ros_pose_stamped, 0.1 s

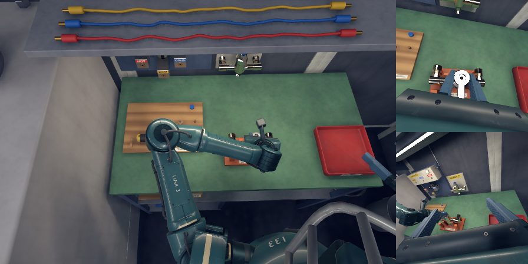R 392 -202 386, 79 54 -29, 53 -84 -12, 110. L 471 93 167, 64 4 -77, 8 -100 1, 32. Base. Camera 88 240 994, 40 7 -91, 19 -98 1
right_pose: {position: {x: 0.3924, y: -0.2018, z: 0.3858}, orientation: {x: -0.781, y: -0.190, z: -0.556, w: 0.212}}
right_gripper: {position: 0.1100}
left_pose: {position: {x: 0.4705, y: 0.0926, z: 0.1670}, orientation: {x: -0.939, y: -0.038, z: -0.342, w: 0.010}}
left_gripper: {position: 0.0316}
base: {forward: 0.0000, left: 0.0000, turn_left: 0.000}

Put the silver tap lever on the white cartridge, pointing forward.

right_pose: {position: {x: 0.3925, y: -0.2017, z: 0.3858}, orientation: {x: -0.781, y: -0.190, z: -0.556, w: 0.212}}
left_pose: {position: {x: 0.4706, y: 0.0926, z: 0.1620}, orientation: {x: -0.939, y: -0.039, z: -0.342, w: 0.010}}
left_gripper: {position: 0.0000}
